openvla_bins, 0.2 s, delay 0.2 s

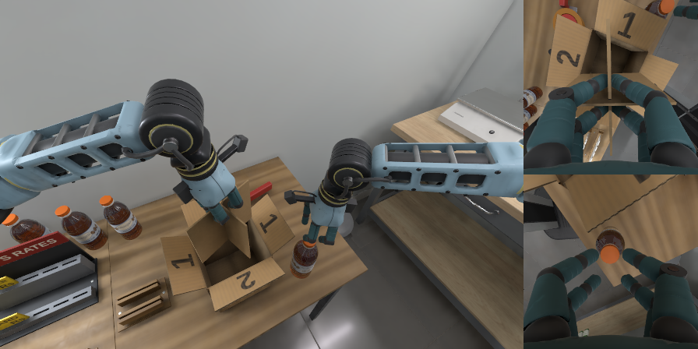R 123 129 551, -11 66 74, 6 -74 67, 26, tips 18 -21 131, 19 21 131, -19 21 131, -19 -21 131. L -76 64 447, 11 58 81, 73 51 -46, 0, tips 19 5 131, 19 -8 130, -19 -7 131, -19 6 130. Base. Head 0 48. Camera 750, 0 -67 -74

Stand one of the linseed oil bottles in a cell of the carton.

128 137 138 128 128 128 54 129 128 128 128 129 128 128 128 129 128 128 129 128 141 142 127 127 129 0 128 128 128 128 128 128 128 128 128 128 128 128 128 128 128 128 128
